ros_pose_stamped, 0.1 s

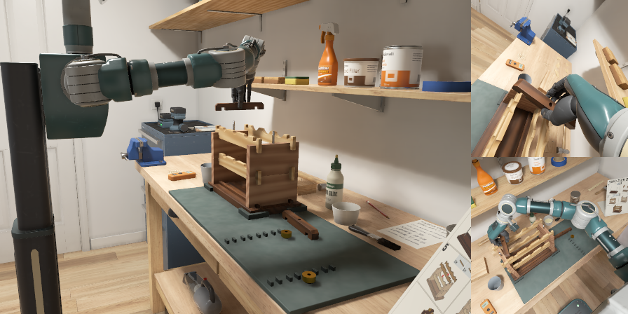R 596 139 340, 0 0 -100, 14 99 0, 17, tips 15 28 124, 21 61 126, 4 61 125, -13 59 122, -27 57 110. Base. Camera -15 -1171 448, 41 89 -21, 91 -42 1
pose: {position: {x: 0.5962, y: 0.1390, z: 0.3400}, orientation: {x: 0.069, y: 0.998, z: -0.001, w: 0.002}}
gripper: {position: 0.0175}
thumb: {thumb_x: 0.0149, thumb_y: 0.0284, thumb_z: 0.1242}
index: {index_x: 0.0210, index_y: 0.0611, index_z: 0.1256}
middle: {middle_x: 0.0036, middle_y: 0.0607, middle_z: 0.1252}
ring: {ring_x: -0.0128, ring_y: 0.0590, ring_z: 0.1215}
little: {little_x: -0.0273, little_y: 0.0573, little_z: 0.1095}
base: {forward: 0.0000, left: 0.0000, turn_left: 0.000}

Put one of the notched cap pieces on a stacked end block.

pose: {position: {x: 0.5959, y: 0.1750, z: 0.3262}, orientation: {x: -0.003, y: 1.000, z: -0.001, w: 0.001}}
gripper: {position: 0.0029}
thumb: {thumb_x: 0.0151, thumb_y: 0.0416, thumb_z: 0.1208}
index: {index_x: 0.0205, index_y: 0.0526, index_z: 0.1228}
middle: {middle_x: 0.0038, middle_y: 0.0588, middle_z: 0.1246}
ring: {ring_x: -0.0123, ring_y: 0.0569, ring_z: 0.1212}
little: {little_x: -0.0271, little_y: 0.0579, little_z: 0.1095}
base: {forward: -0.0001, left: 0.0000, turn_left: 0.000}
